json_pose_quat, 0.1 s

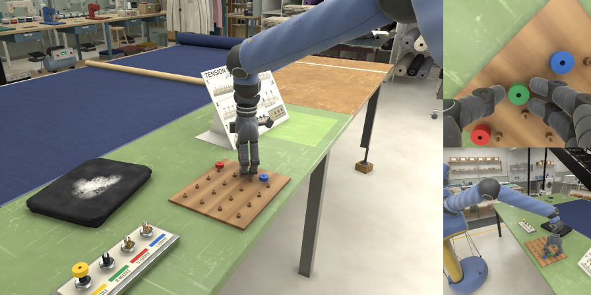R 634 -940 882, 0 0 -100, -51 86 0, 30, tips 0 -27 176, 15 25 177, -15 26 178. Base. Camera 358 16 1422, 31 -85 -43, -94 -35 0
{"arm": {"position": [0.634, -0.940, 0.882], "rotation": [0.002, 0.262, -0.965, 0.000], "gripper": 0.030, "thumb": [0.000, -0.027, 0.176], "index": [0.015, 0.025, 0.177], "middle": [-0.015, 0.026, 0.178]}, "base": [0.000, 0.000, 0.000]}

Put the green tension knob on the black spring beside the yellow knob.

{"arm": {"position": [0.634, -0.940, 0.883], "rotation": [0.001, 0.262, -0.965, 0.001], "gripper": 0.027, "thumb": [0.000, -0.024, 0.176], "index": [0.015, 0.022, 0.177], "middle": [-0.015, 0.023, 0.178]}}
